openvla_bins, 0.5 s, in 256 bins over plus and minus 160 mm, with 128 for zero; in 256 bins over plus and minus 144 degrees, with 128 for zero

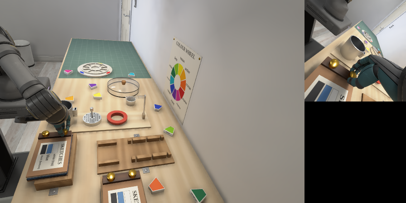R -318 106 640, -13 83 53, -6 -55 84, 15, tips 13 25 104, 21 52 105, 5 54 105. Base. Camera 1350, 13 -83 -54

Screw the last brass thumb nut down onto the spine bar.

128 128 128 121 175 159 1 129 131 127 127 126 127 128 126 127 128 128 128
